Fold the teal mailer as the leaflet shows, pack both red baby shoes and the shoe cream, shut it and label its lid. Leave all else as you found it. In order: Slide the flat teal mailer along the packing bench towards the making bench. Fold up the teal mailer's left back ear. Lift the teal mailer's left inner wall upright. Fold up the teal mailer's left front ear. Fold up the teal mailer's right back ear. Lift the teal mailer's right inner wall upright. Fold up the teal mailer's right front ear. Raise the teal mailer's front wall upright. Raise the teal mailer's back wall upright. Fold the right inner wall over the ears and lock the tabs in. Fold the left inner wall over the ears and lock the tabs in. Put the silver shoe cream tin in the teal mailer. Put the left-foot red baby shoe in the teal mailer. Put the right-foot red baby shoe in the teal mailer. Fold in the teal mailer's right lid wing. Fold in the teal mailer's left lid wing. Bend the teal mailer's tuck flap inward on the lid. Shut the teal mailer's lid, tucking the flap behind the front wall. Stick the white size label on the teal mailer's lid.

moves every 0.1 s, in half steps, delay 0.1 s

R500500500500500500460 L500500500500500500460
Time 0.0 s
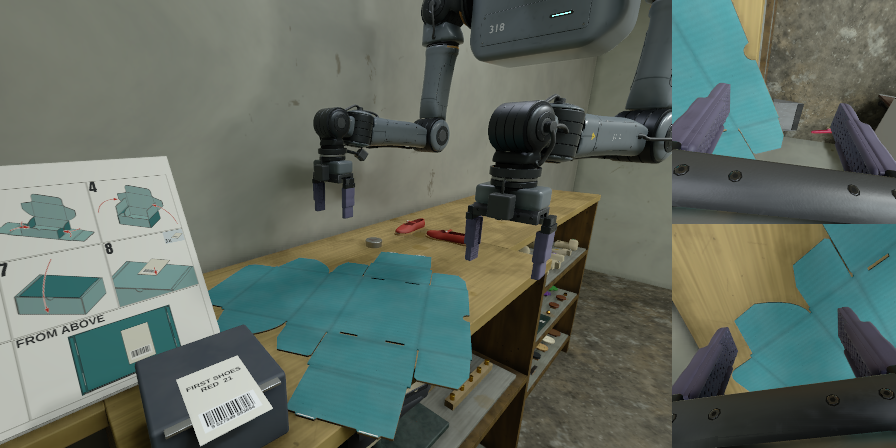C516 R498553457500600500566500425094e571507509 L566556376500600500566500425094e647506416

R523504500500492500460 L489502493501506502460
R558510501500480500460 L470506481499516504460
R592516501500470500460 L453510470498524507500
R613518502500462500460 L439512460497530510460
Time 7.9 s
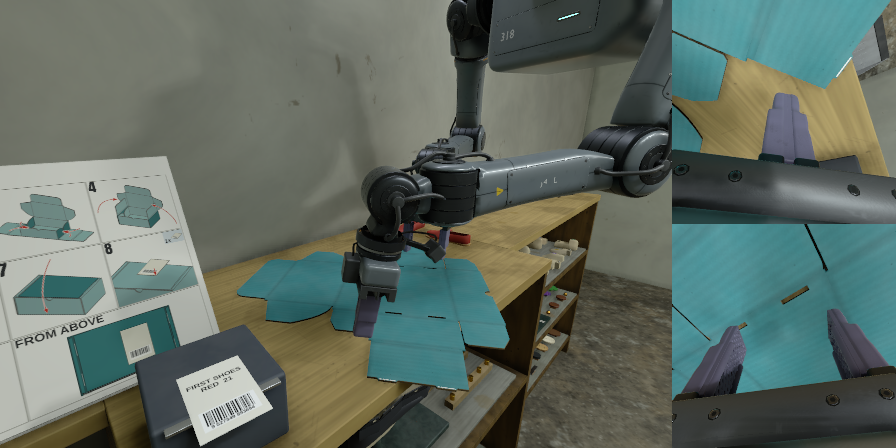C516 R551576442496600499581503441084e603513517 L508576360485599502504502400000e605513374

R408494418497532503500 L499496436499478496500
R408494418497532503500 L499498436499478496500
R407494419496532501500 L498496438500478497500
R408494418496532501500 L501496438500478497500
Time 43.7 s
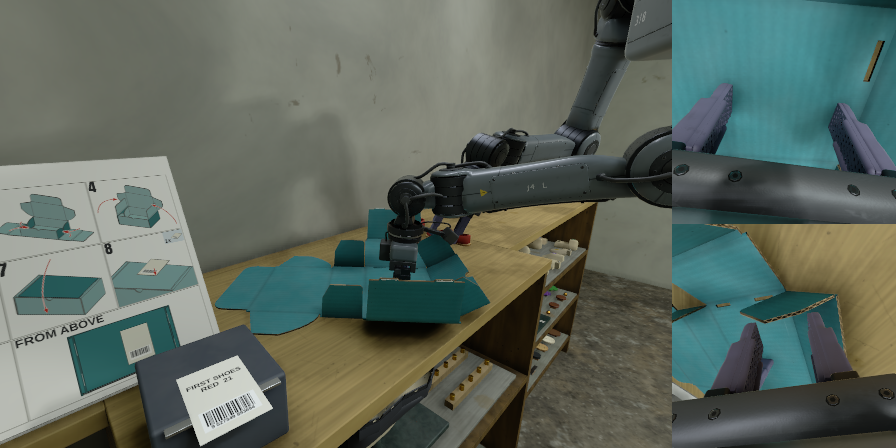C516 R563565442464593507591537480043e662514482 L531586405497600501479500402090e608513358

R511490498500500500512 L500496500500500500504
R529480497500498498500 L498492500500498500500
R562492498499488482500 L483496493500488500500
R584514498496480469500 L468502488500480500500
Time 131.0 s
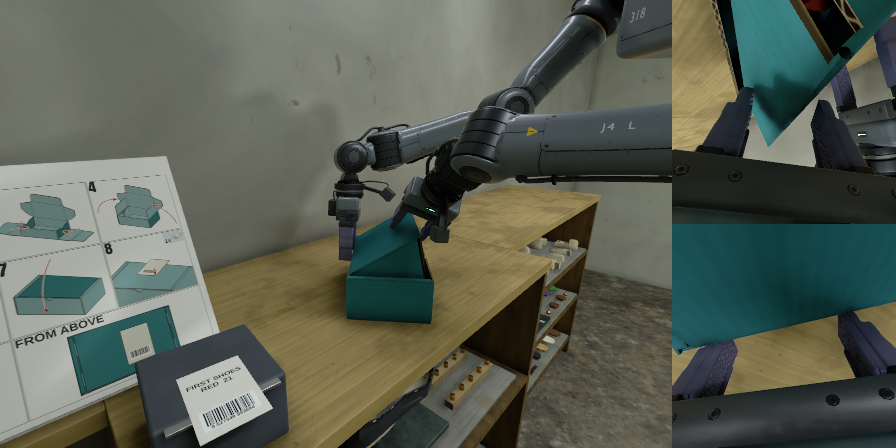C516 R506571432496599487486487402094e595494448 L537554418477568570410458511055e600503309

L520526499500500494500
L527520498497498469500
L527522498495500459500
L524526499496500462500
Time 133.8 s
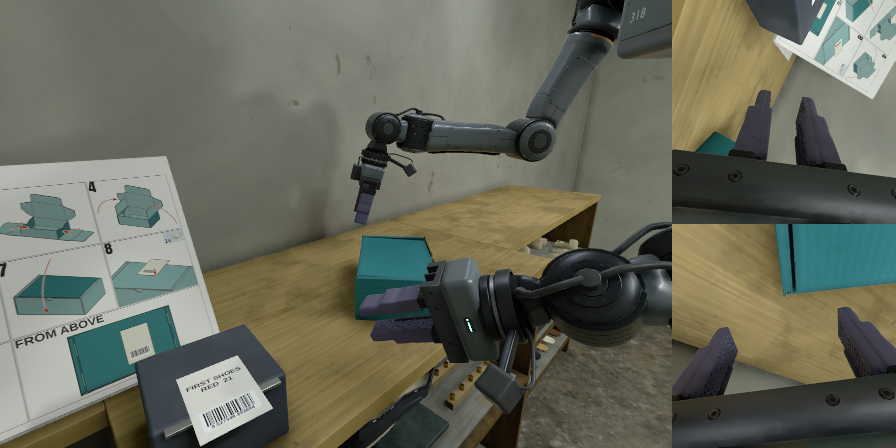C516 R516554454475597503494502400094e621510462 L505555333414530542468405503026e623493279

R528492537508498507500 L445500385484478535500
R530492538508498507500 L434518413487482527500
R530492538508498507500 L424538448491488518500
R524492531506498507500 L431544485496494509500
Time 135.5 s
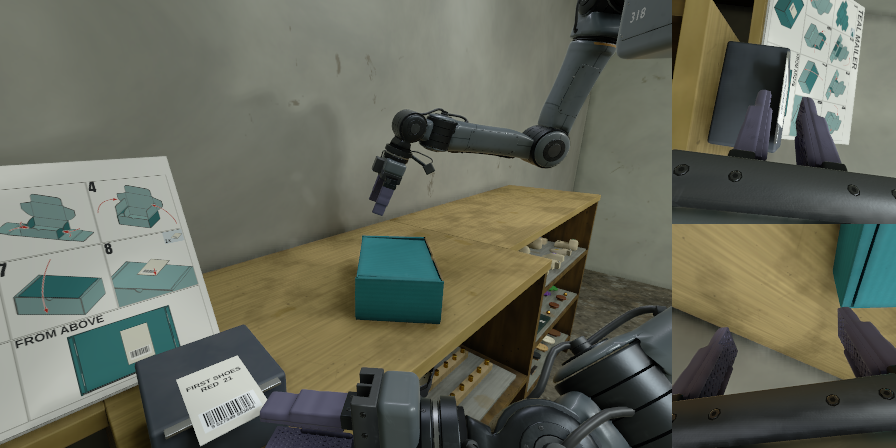C516 R526551467466593511496511401094e634514470 L482565311404511526492401512026e604502301

L455504514
L455502516
L470504510500500500474
L486504503
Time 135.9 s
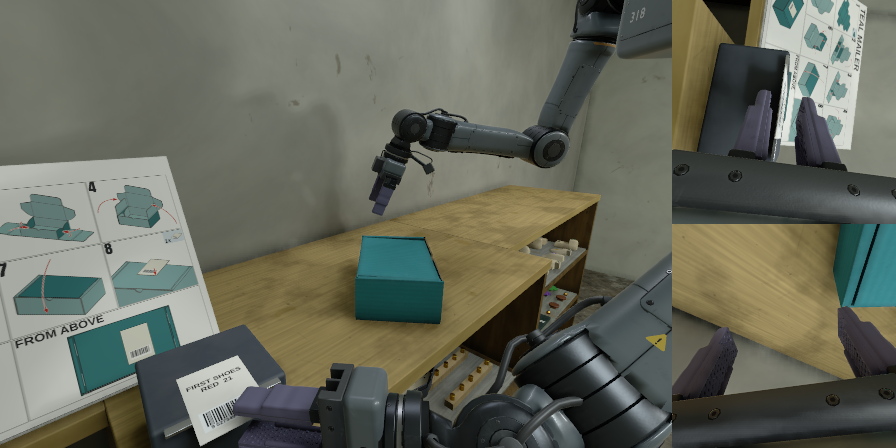C516 R526551467466593511496511401094e634514470 L475565313404510526492401511026e594500309

hold
hold
hold
hold
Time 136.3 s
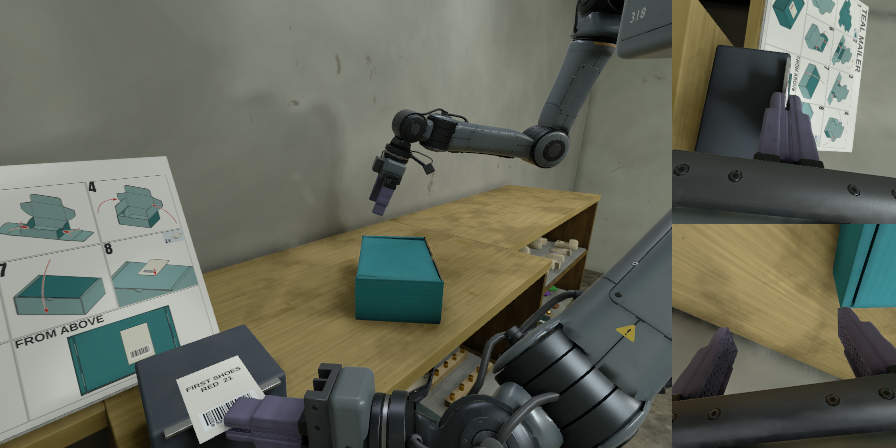C516 R526551466466593511496511401094e634514470 L473565314404510526493401511000e591499313

hold
hold
hold
hold
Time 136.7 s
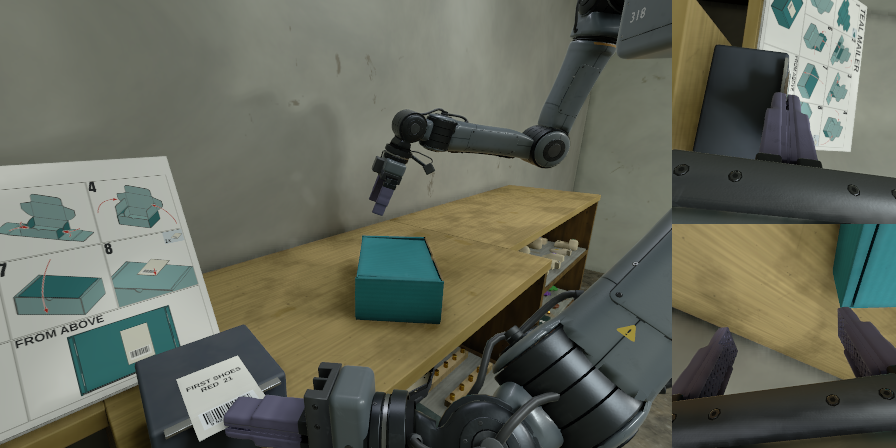C516 R526551467466593511496511401094e634514470 L473565314404510526493401511000e591499313

L501500498
R500500500500498500500 L501478496496500499500
R501498498500496500500 L503454493494500498500
R501498496500496500500 L515442500495502496500
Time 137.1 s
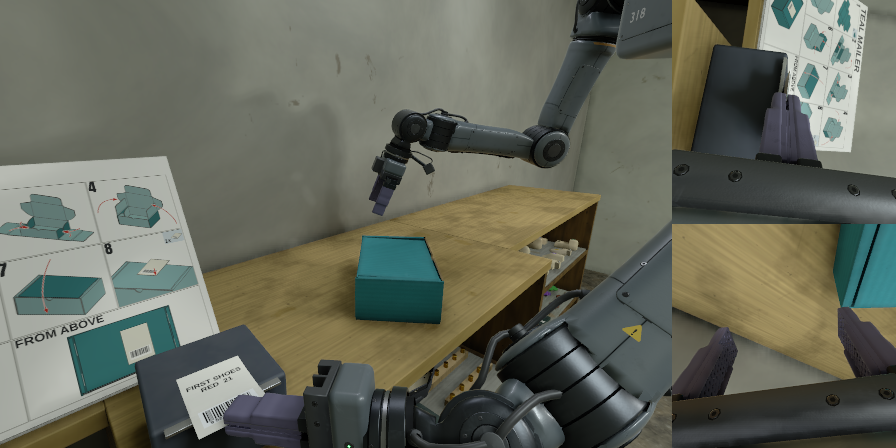C516 R526551467466593511497511401094e634514470 L473563314404511526492401512000e594499309

R501500496500496500500 L535440527495502496500e561482408
R503498497500494500500 L551448555495502496500e558482424
R501498496500492500500 L564466582495504496500
R501498498500492500500 L570478599493504497500
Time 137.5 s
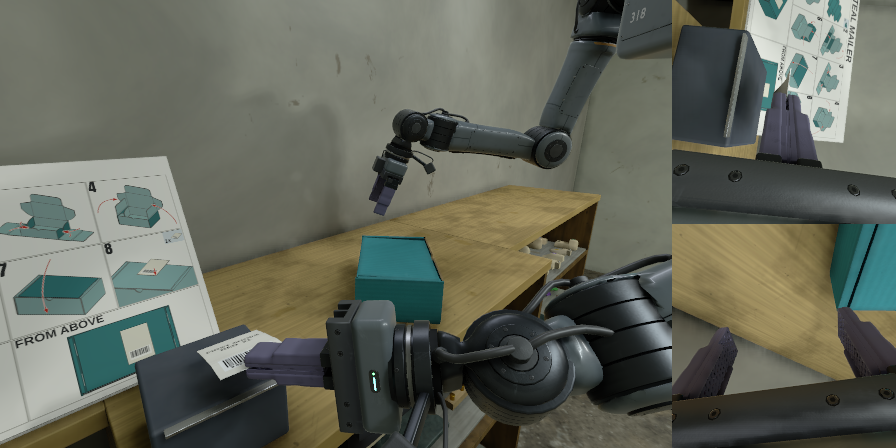C516 R526551466466593509502511401094e634514468 L481550321405516526488402516000e610496288

R503496499500492500500 L572484604493504497500
R501496496500494500500 L569484601494504498500
R502498494500494500500 L570486599494502498500
R501498496500492500500 L570486599494502498500
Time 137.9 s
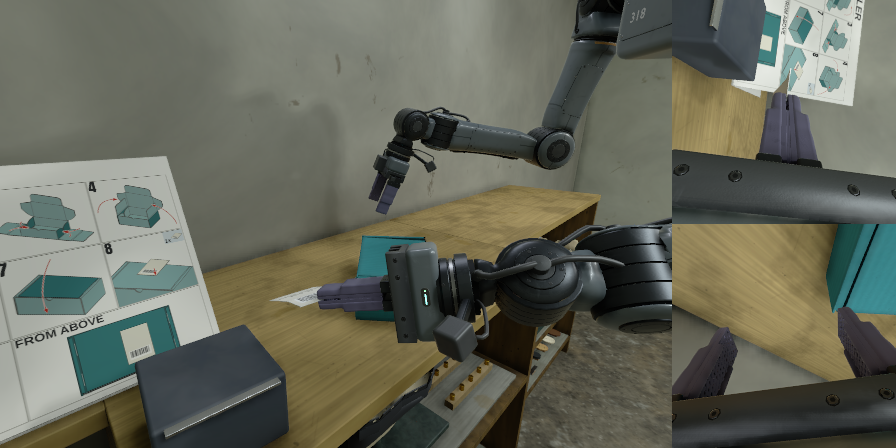C516 R527550465465593508507511401094e635514467 L495547341406520527486403522000e617497286

R503500497500492500500 L570488599494504498500
R501500496500492500500 L569486597495504496500
R501498496500494500500 L570486599495504496500
R501496496500494500500 L570486599493502497500
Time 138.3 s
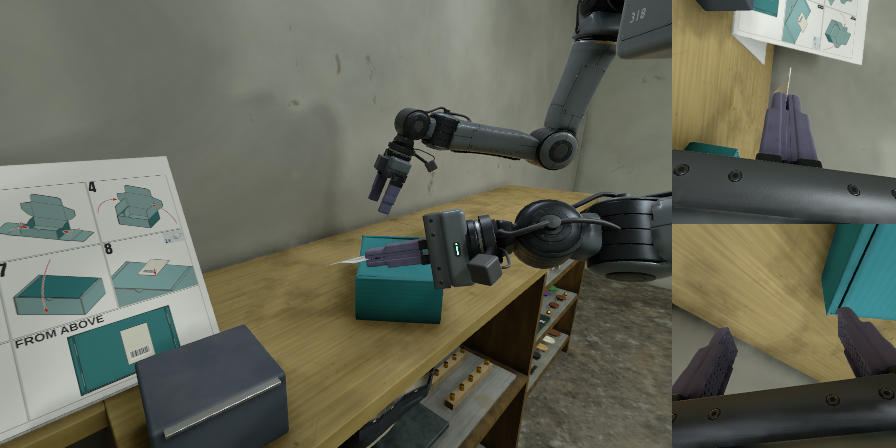C516 R527550464465593505513511401094e635515465 L511544363407524528484405526000e623501290

R501498496500492500500 L571488597493502497500
R501498496500492500500 L571488597495504496500
R501498496500492500500 L571488597495504496500e519530559
R501498496500494500500 L570486599494502498500e520530568
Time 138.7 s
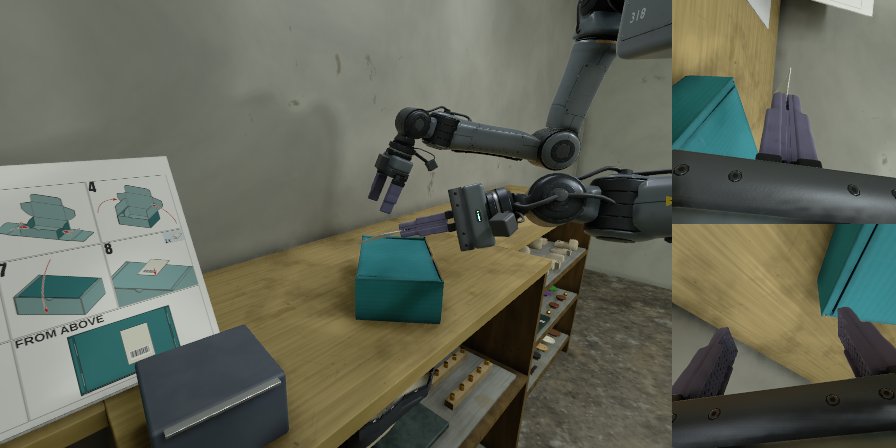C516 R528549463464593503519511402094e636515463 L529541387409528529481407532000e629510304

R501498496500494500500 L569484601494502498500
R503496497500492500500 L565492591493504495500
R501498496500494500500 L547506564
R501500496500496500500 L528514537
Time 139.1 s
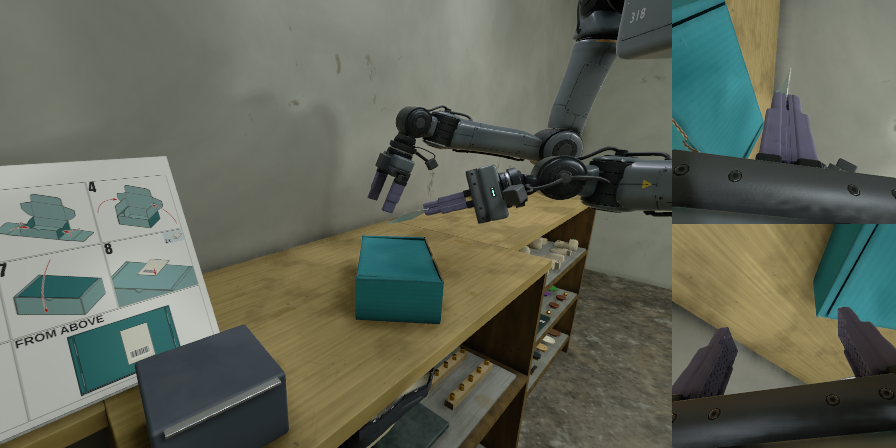C516 R528549463464593502524511403094e636515461 L543538406410532530480409536000e634514316

L510510517
L502504505498500499500
hold
hold
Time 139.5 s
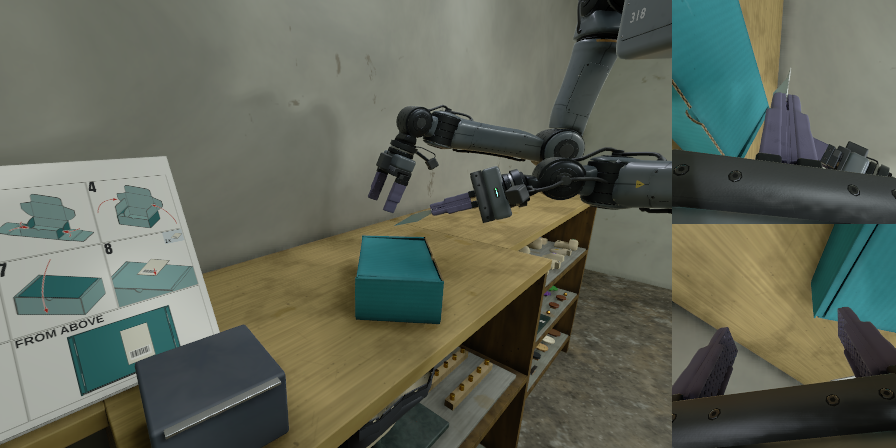C516 R528549462464593501525511404094e636515460 L547540411410533530479409537000e636515321

hold
hold
L501500498
hold
hold
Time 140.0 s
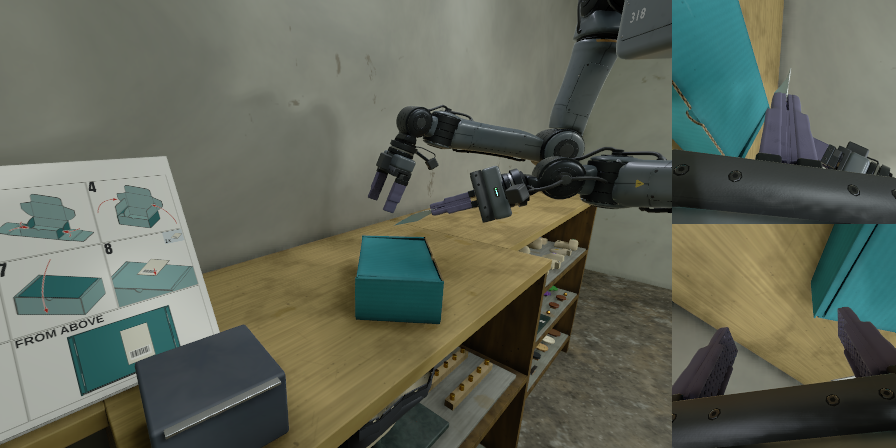C516 R528549462464593501525511404094e636515460 L547540411410533530479410537000e636515321

hold
B500499501
B500494507
B501486516
B501477526
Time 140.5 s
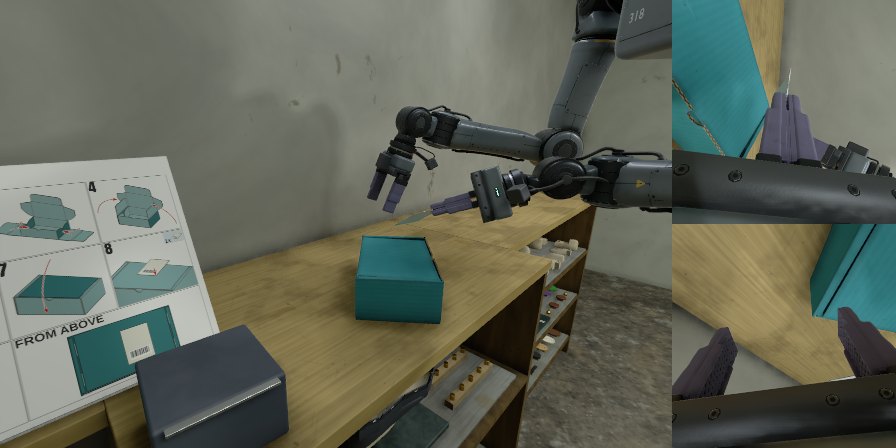C516 R527549462464593500528510404094e635515463 L547540411410533527478410537000e638515323

B502469535
B503461544
B504454552
B504448559
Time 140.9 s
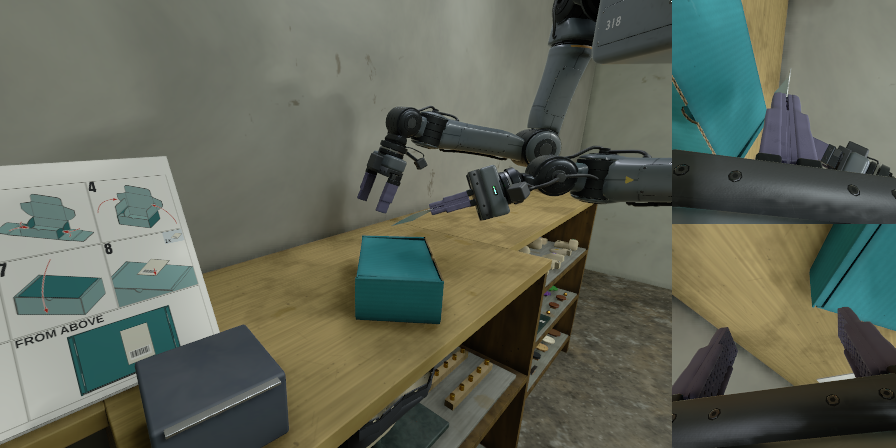C516 R521549461465593496538511408094e629515472 L546540413407533518475410534000e645515333

B505443565
B506439570
B507436573
B507433576
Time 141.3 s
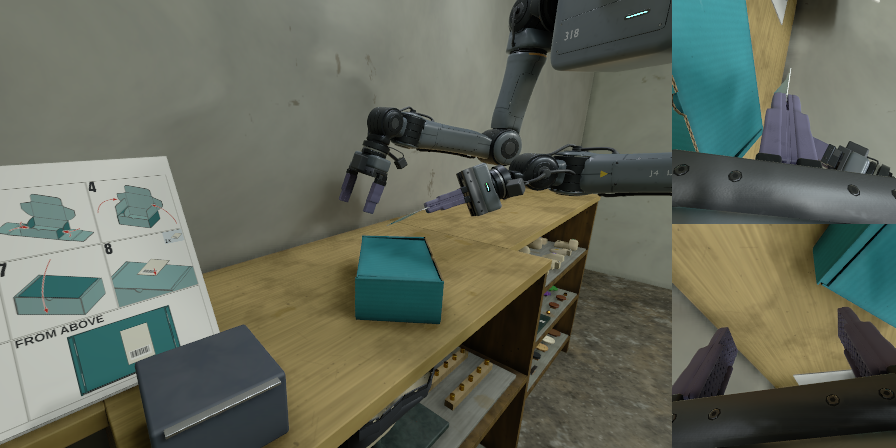C516 R510549459466593489556511418094e615515491 L545540417406533498468410528000e657515358

B507432577
B507432577
B507434575
B507436574
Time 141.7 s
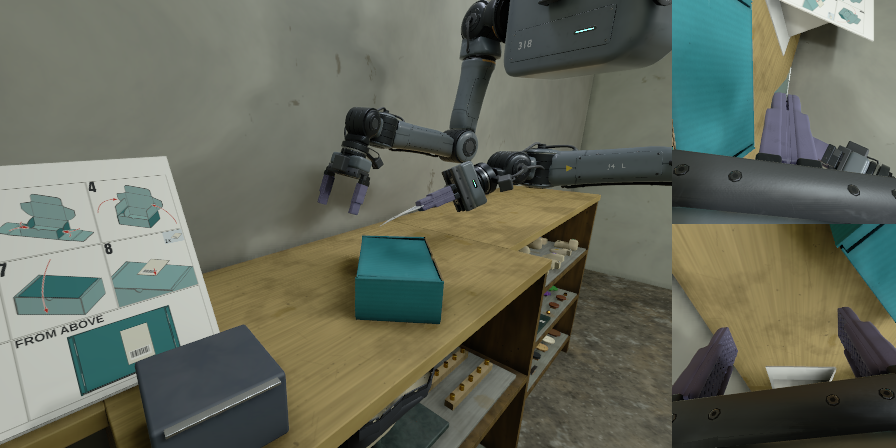C516 R499549453470593481574511434094e593515509 L542540421409533476462410520000e666515390

B507440570
B506444564
B505449558
B503455551
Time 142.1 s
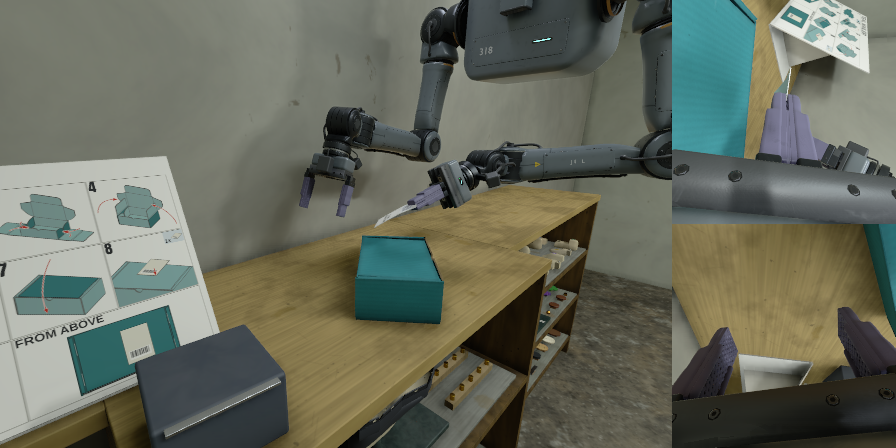C516 R489549445475593475587511452094e564515522 L539540423417533455459410510000e666515426

B502462543
B502470534
B502485525
B502497516
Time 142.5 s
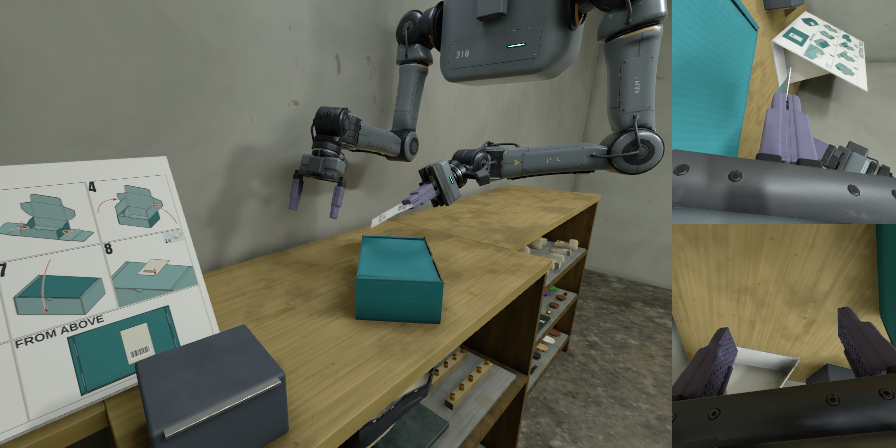C516 R485549440478593472592511462094e552515524 L537540424422533446458409506000e663515440

hold
hold
hold
hold
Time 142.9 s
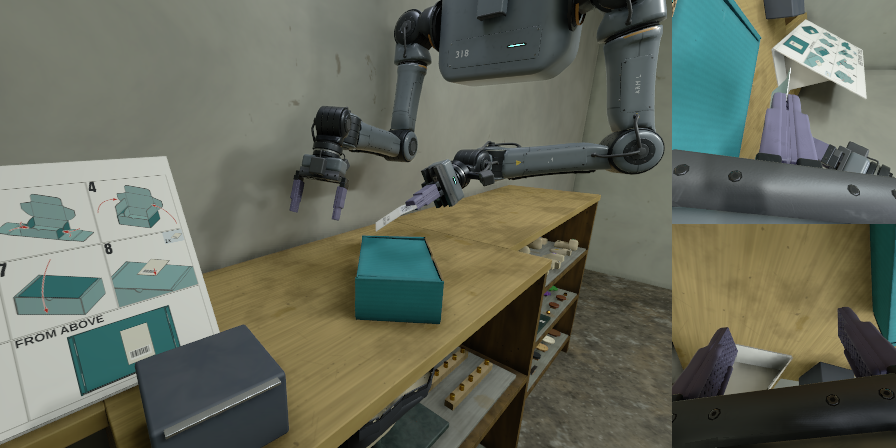C516 R487549437478593472592511463094e552515523 L539540422423533445458410505000e664515440

hold
hold
hold
L500528498
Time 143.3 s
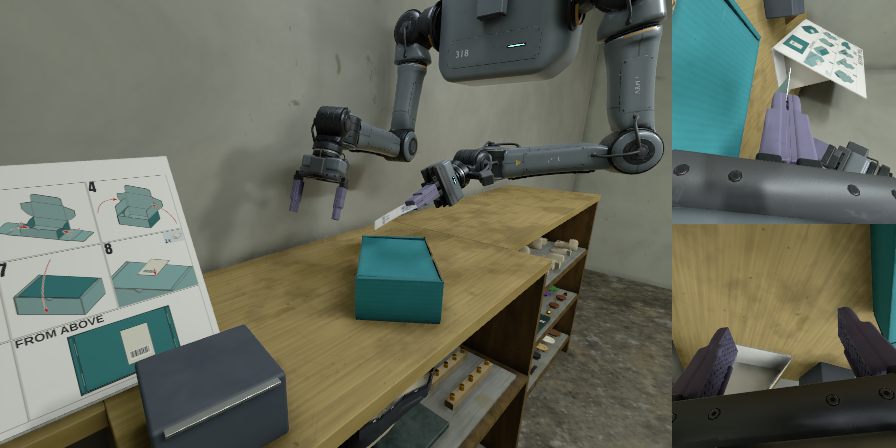C516 R487549437478593472592511463094e552515523 L539540422423533445458410505000e664515440

R505502497 L497556497
R528512482500494500500 L497564497
R555524465500488500500 L497562497500502500500
R580534450500484500500 L503548497
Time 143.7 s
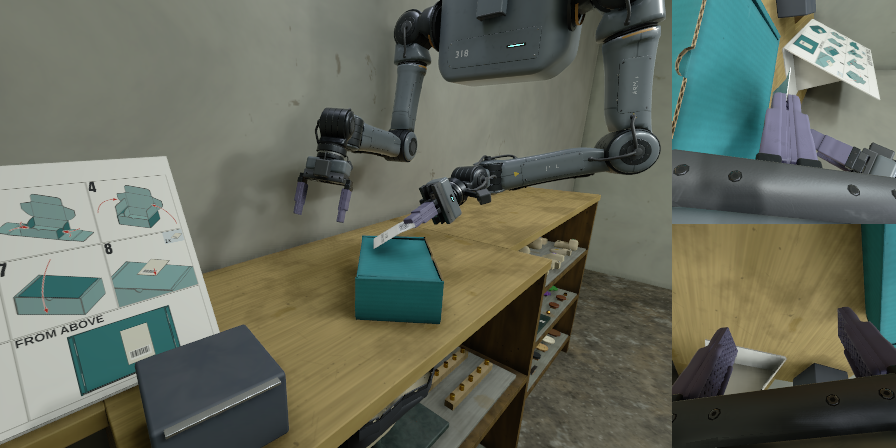C516 R491551434479593471594511466094e552515523 L538552421423533445458410506000e663516441

R591542445500484500500 L510534498
R576546460500488500500 L512530499
R552546478 L510528499500500500513
R525534492
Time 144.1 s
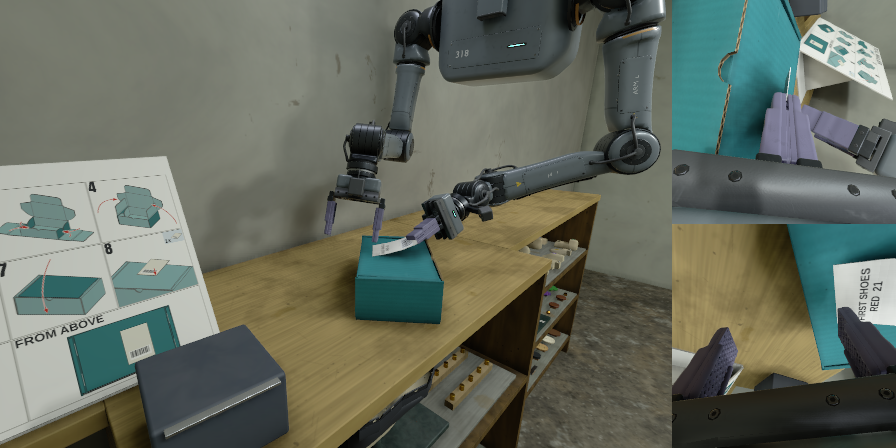C516 R509561424482593470596511476094e550515526 L540561421423533446458410506000e663516441

R508522498 L502500500
L500494500
L504494501
R498508500500500500500 L515494500
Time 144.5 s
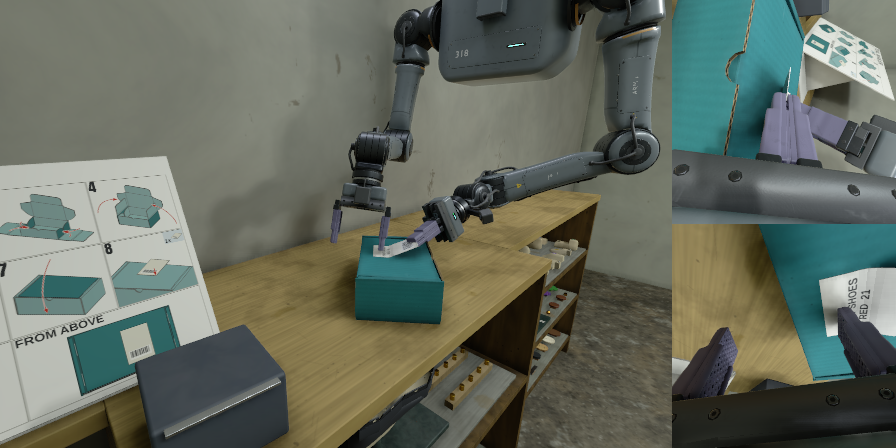C516 R510563424483593469597510476094e550515526 L540560421423533446458409506000e663516441

L528496503
L547496505
R495504505 L561490505500498500540
R505496503 L574472499500500500540
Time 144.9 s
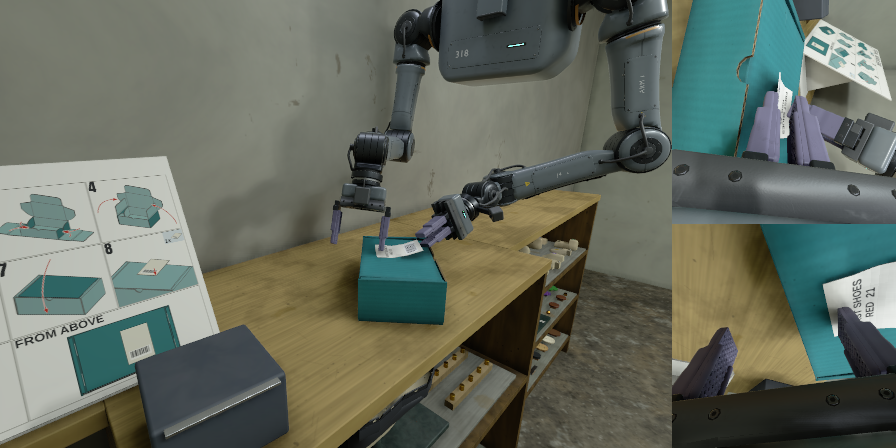C516 R511564423484593468597509476094e551515525 L547559421423533446458410506020e668515440

R517488502 L590454489500500500540
R534490495 L597448483500500500540
R542502493 L593450482500500500538
R528512497 L577458486
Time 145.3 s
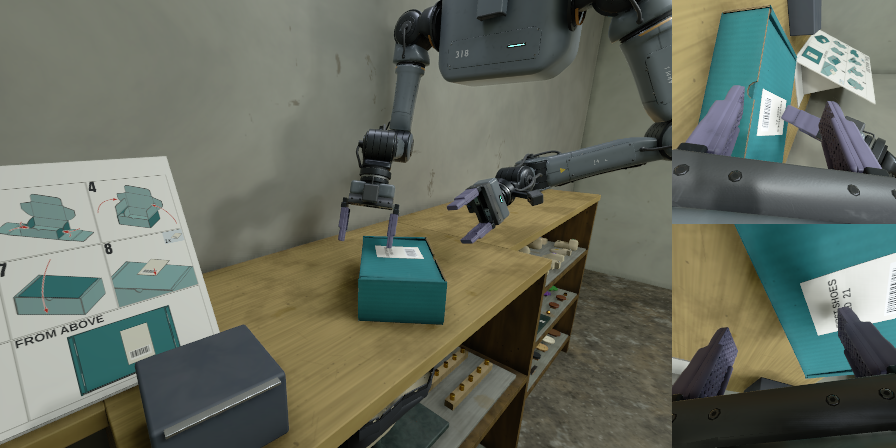C516 R516562423483593469597510476094e551516527 L567549419423533446458410505078e686508435

R508514498 L557468489e547466473
R498510500 L530482494e523482484
R500506502 Le505494495
R509496502
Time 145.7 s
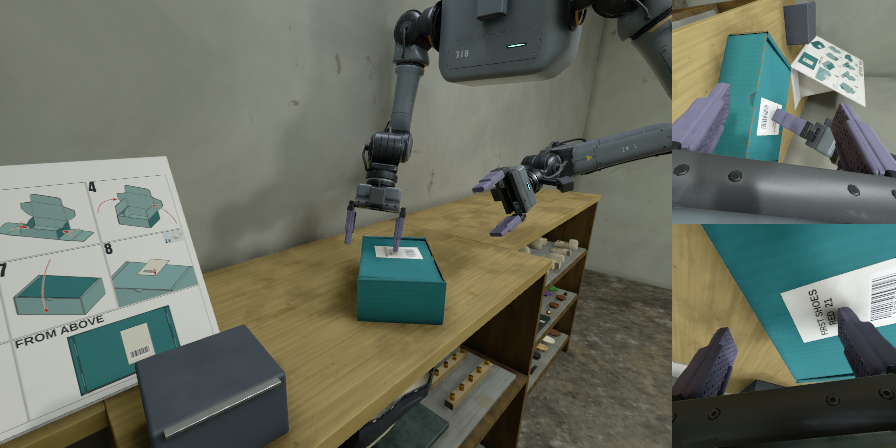C516 R518564423483593469597510476094e550516527 L577544417423533446458410505094e698501429

R520488499
R534492495
R542502493
R530512496
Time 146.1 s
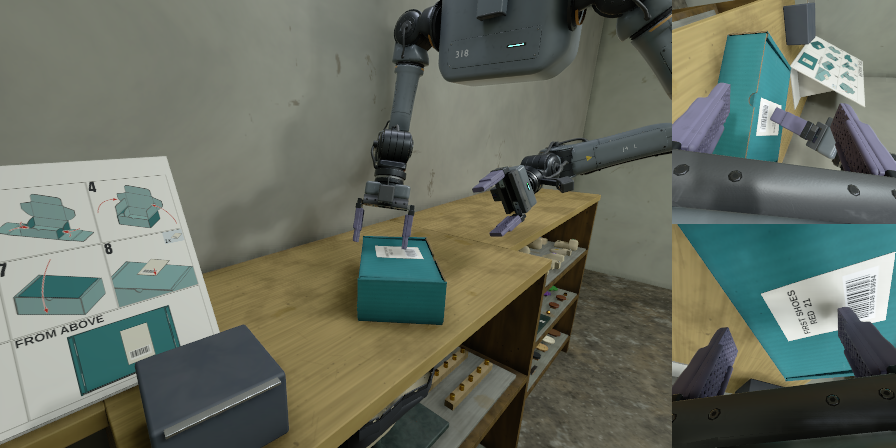C516 R524563422483593469597510476094e550515528 L577544417423533446458410505094e698501429

R508514498
R498510499
R500502500
R499470502
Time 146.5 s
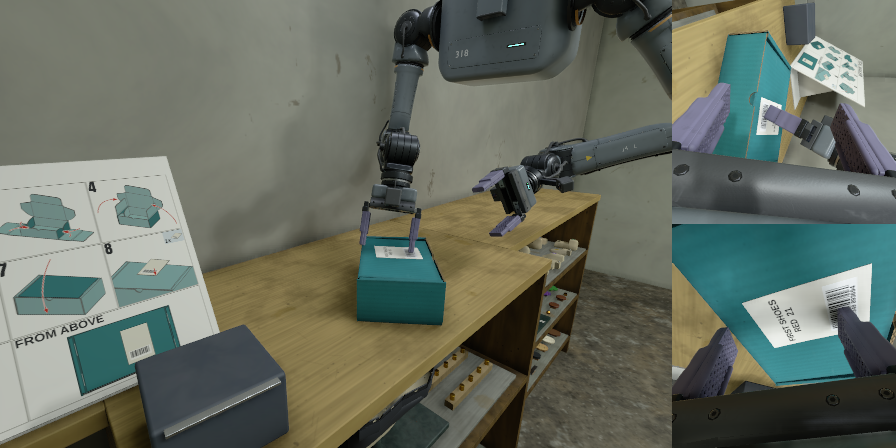C516 R526564422483593469597510476094e550515528 L577544417423533446458410506094e698501429

R489432505
R450420513
R413430522
R411450525
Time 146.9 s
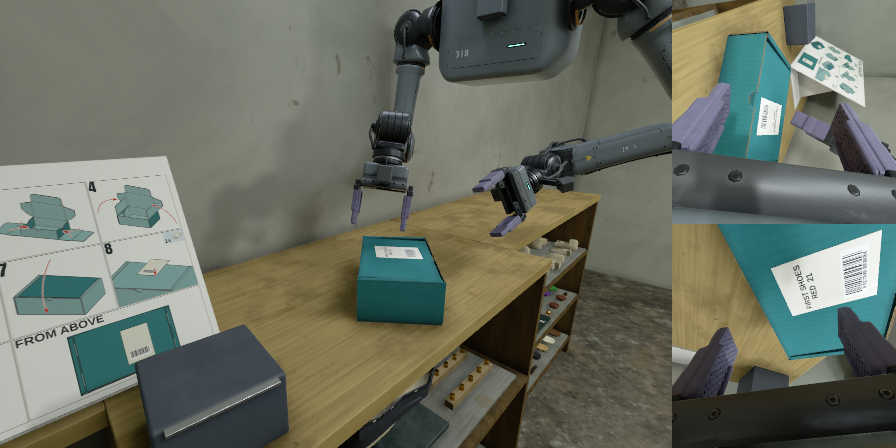C516 R519550424483593469597510476094e552516527 L577544417423533446458410506094e698501429

R431468520
R462486512
hold
R498500500
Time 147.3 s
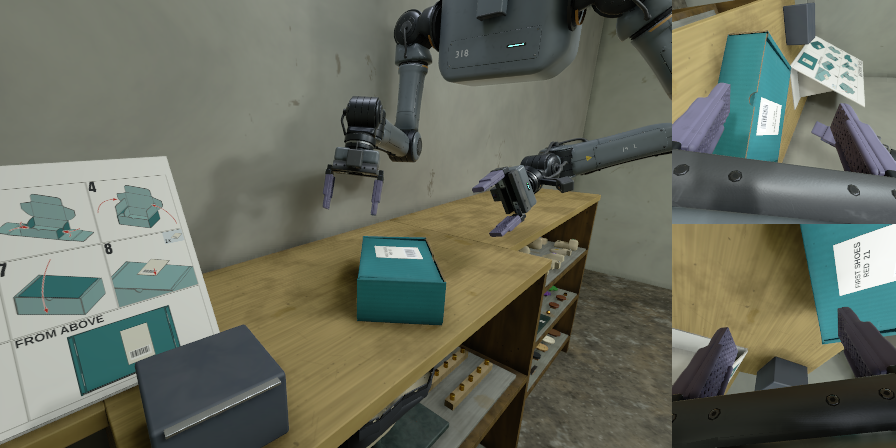C516 R506544428483594469597510476094e556515522 L577544417423533446458410506094e698501429

hold
hold
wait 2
R501500498
hold
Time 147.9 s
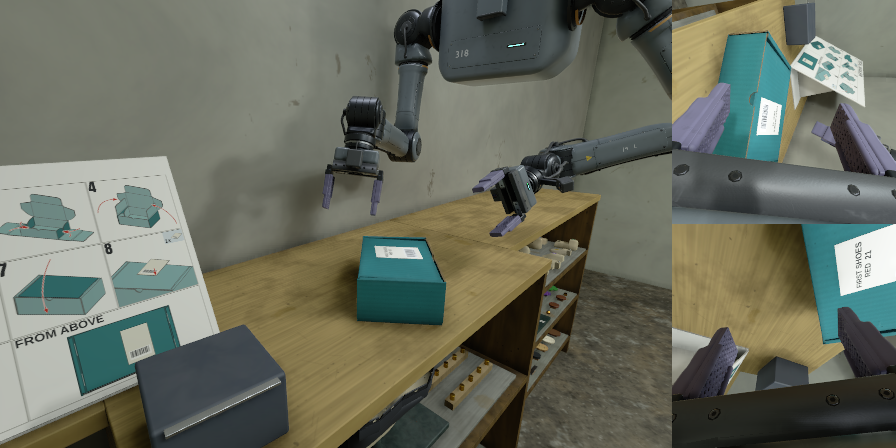C516 R506544427482593469597510476094e555515522 L577544417423533446458410506094e698501429

hold
hold
hold
hold
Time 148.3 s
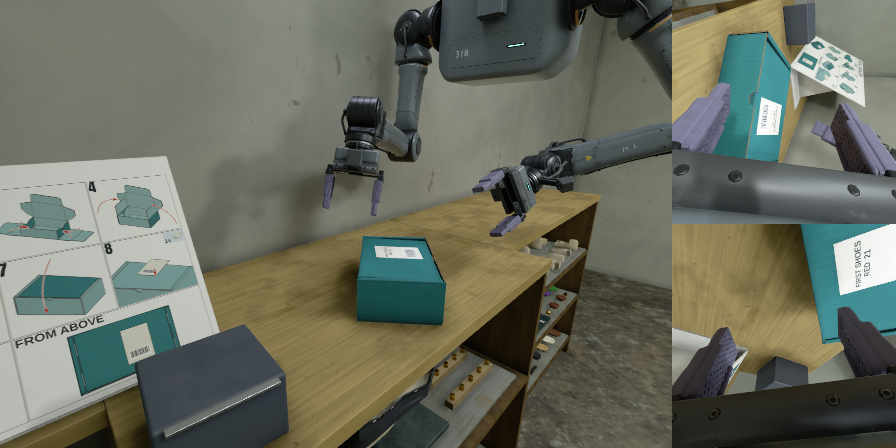C516 R506544427482593469597510476094e555515522 L577544417423533446458410506094e698501429

hold
hold
hold
hold
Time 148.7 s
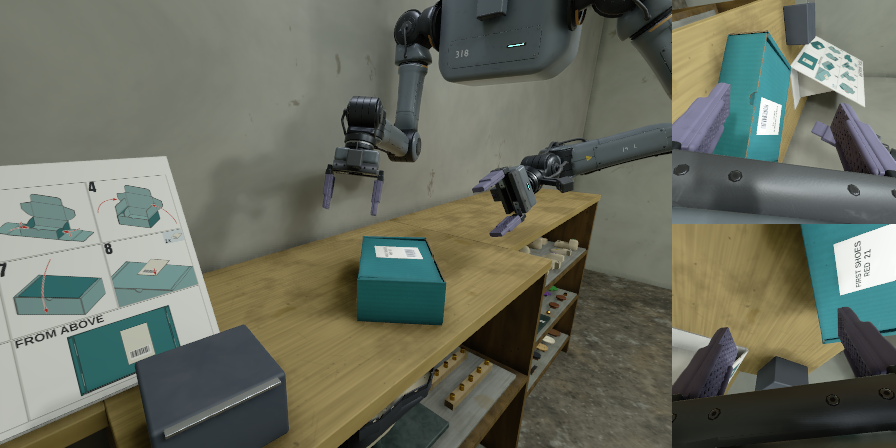C516 R506544427482593469597510476094e555515522 L577544417423533446458410506094e698501429

done
